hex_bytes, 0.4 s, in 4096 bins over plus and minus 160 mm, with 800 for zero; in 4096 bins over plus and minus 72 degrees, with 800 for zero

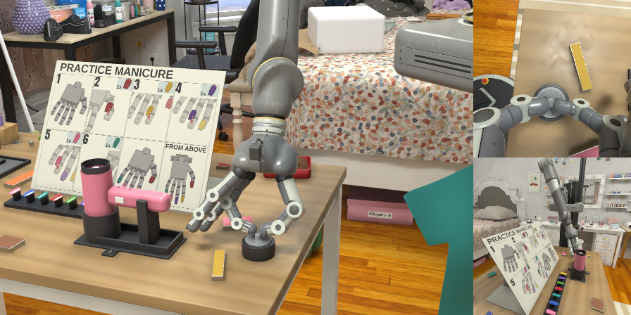R 26 518 998, -13 90 -41, -95 0 31, 4, tips 0 -16 158, 30 110 168, 0 12 160, -30 111 168. Base. Camera 558, -1 35 94, 100 2 0

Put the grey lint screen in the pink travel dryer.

8AF83E6927FC800807FFF8007E28158007CD81C80082C8158007E7807800800800
